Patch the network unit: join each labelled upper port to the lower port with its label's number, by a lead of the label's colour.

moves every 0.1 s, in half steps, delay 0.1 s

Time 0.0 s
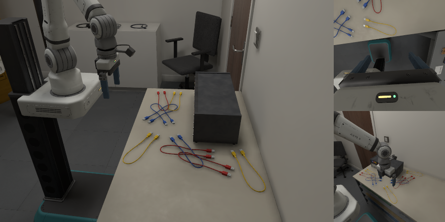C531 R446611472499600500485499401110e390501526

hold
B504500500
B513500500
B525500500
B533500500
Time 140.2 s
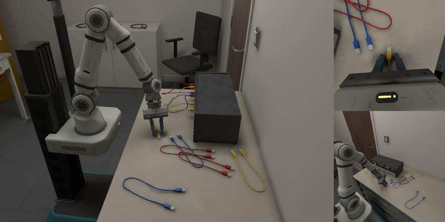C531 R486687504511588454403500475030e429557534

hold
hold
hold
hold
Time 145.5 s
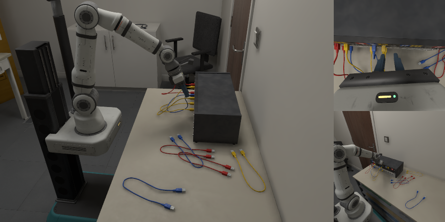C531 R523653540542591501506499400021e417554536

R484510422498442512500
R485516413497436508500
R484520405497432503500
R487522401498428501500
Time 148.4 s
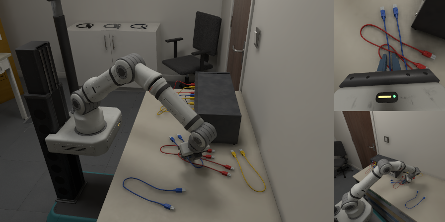C531 R517687465480585549593501536013e463594486

hold
hold
hold
hold
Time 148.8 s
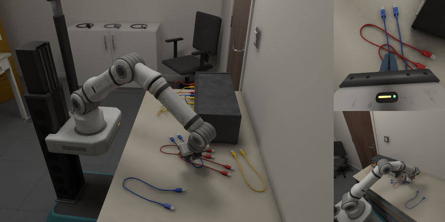C531 R517687465480585549593501536003e463594486

hold
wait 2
R500472500488500497500
R500444500477500492500
R495422504469498489500
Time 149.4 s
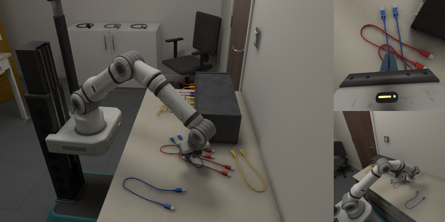C531 R517683465482588544593501536002e462591488

R496420506469498487500
R495418509469498487500
R494416511471500488500
R494416511472500490500
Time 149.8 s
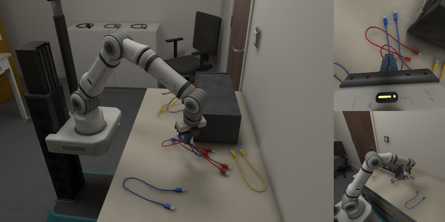C531 R516666466490597522593501537002e451576499

R496418510475500491500
R496428510479500491500
R497440508484500494500
R497466503490500498500
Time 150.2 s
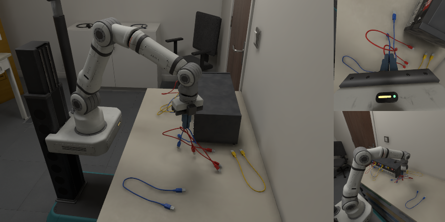C531 R515650468497600505593501537002e441566510

R500488500
hold
R500500500
hold
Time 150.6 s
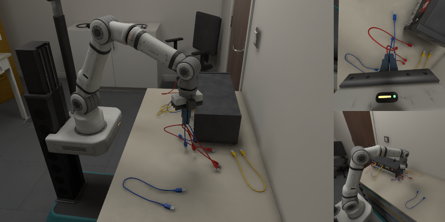C531 R515647469497600502593502537002e439564512

hold
hold
hold
hold
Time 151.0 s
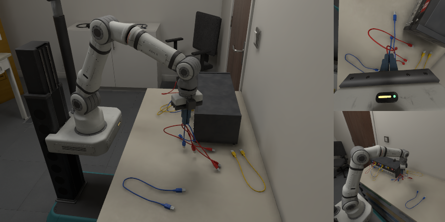C531 R515647469497600502593502537002e438564512

hold
hold
hold
hold
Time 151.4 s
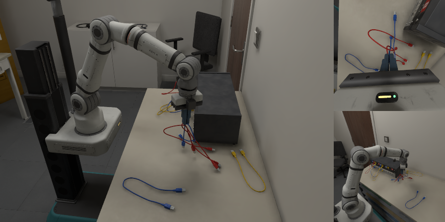C531 R515647469497600502593502537002e439564512

hold
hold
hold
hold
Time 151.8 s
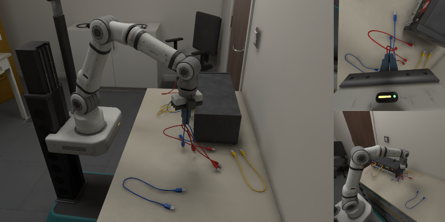C531 R515647469497600502593502537002e439564512

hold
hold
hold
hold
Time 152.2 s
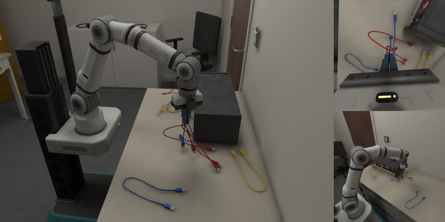C531 R515647469497600502593502537002e439564512

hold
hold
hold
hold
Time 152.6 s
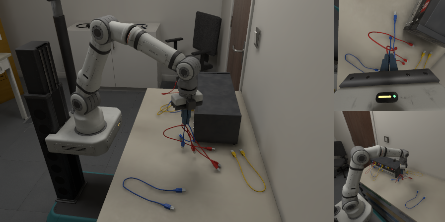C531 R515647469497600502593502537002e439564512

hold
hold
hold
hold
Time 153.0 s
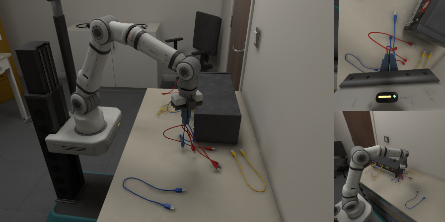C531 R515647469497600502593502537002e439564512

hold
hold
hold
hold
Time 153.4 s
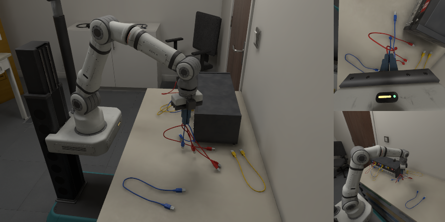C531 R515647469497600502593502537002e439564512

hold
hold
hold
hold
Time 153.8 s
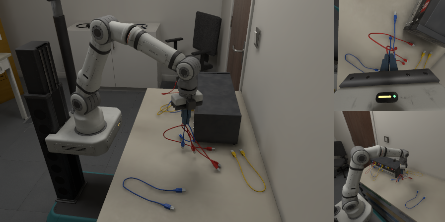C531 R515647469497600502593502537002e439564512

R500498500497500499500
R498496501486500493500
R496494502473500488500
R495490504463500483500
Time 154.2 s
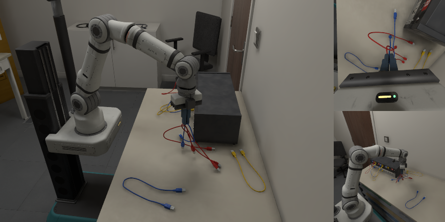C531 R515647469501600496593501537002e437563513

R496490502455500482500
R494490502451500482500
R494490502451500482500
R494490502451500482500
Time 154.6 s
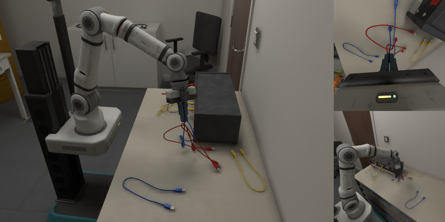C531 R514645469513592463593501537002e427558523

R495490504453500481500
R495492504458498483500
R495492504466498486500
R498496501482500493500
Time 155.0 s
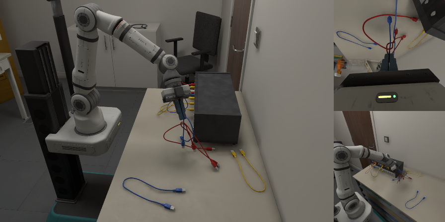C531 R513643470525573437593501538002e420555529

R500496500
hold
hold
hold
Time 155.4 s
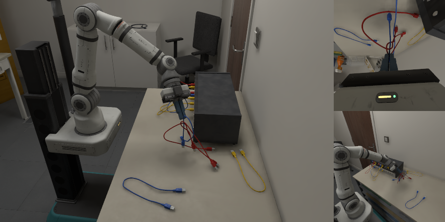C531 R513642470526569433593501537002e419555530

hold
R487490495503500501500
R472480490505500502500
R461476484508500503500
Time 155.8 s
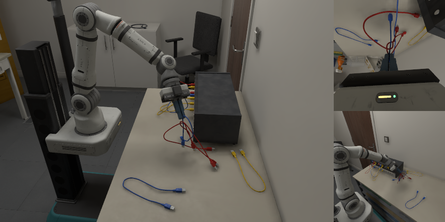C531 R511641470526570434593501537002e418555530

R460476482508500503500
R463454483509500505500
R468442485508500503500
R485510485505502502500
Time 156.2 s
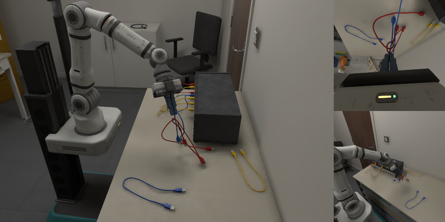C531 R503633466524575438593501537002e409553531

R502576484
R502522504
R486434523
R489478509
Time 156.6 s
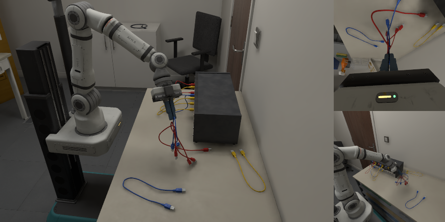C531 R502636465523576439593501537002e410553530

R512570482
R511528491
R489432520
R489472509
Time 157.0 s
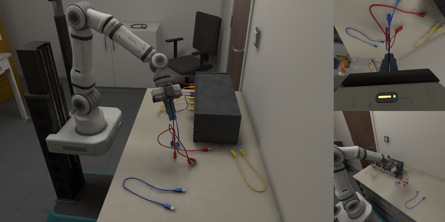C531 R502636465523576439593501537002e410553530

R511572480
R516538482
R495442509
R487446514
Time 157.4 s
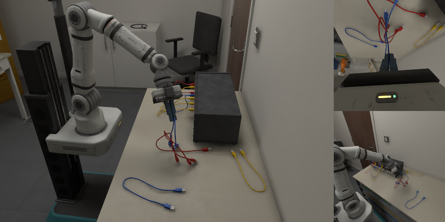C531 R503637464523576439593501537002e411554530

R497516503
R506534498
R498512501
hold
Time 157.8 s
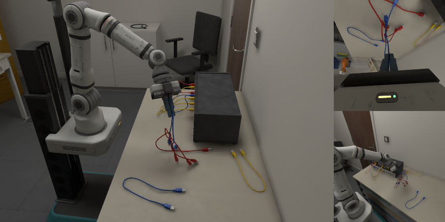C531 R502636466523576439593501537002e409553531

hold
R502500499
hold
R500500500500498500500
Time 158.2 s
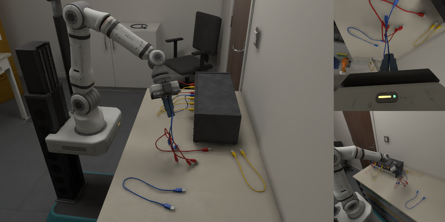C531 R502637466523576439593501537002e409553531

hold
hold
hold
hold
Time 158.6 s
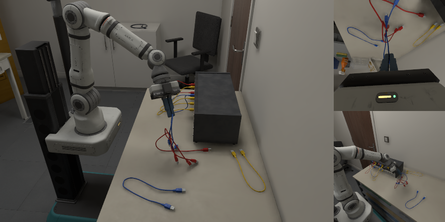C531 R501637466524576439593501537002e408553531

hold
R492520497
R490542496
R503558501
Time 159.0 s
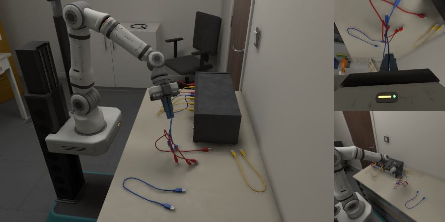C531 R501640465524576439593501538002e409553531

R516552506
R502502504
R482454499
R496474500
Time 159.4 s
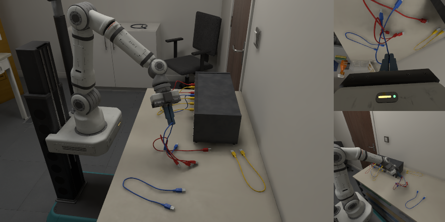C531 R501644466524576439593501538002e413554530

R523522499
R510500498
R476450499
R487470501
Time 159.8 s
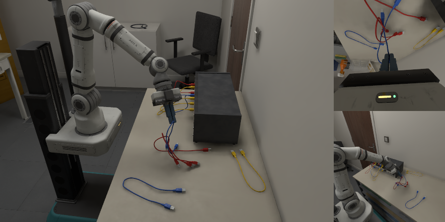C531 R502642465523576439593501537002e412554530

R524524501
R515504500
R478448500
R487468501
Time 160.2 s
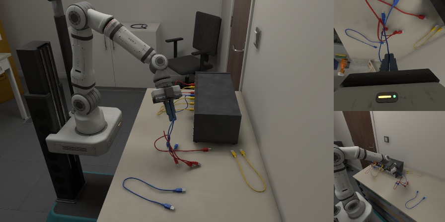C531 R502639466523576439593501537002e411553530

R523522499
R518502497
R484444498
R479438502
